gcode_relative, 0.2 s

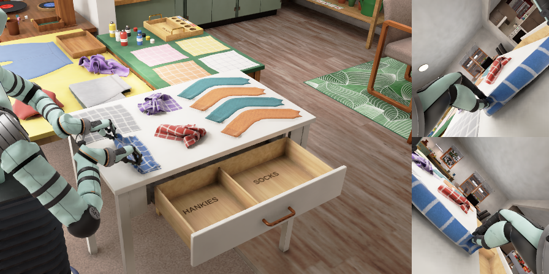R 472 -106 894, 54 2 -84, 84 1 54, 0, tips 13 33 105, 18 41 105, 4 40 105. L 465 93 894, 54 1 -84, -84 -1 -54, 0, tips 12 -32 105, 15 -42 105, 5 -38 53. Base. Camera -6 -1325 1853, 44 71 -55, 85 -52 2

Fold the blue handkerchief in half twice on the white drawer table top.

T1 G91 G1 X-10.0 Y-0.2 Z-9.0 A-0.2 B-2.0 C-0.1 S0.0
T2 G91 G1 X-10.1 Y-0.6 Z-8.9 A0.1 B-2.1 C0.0 S0.0
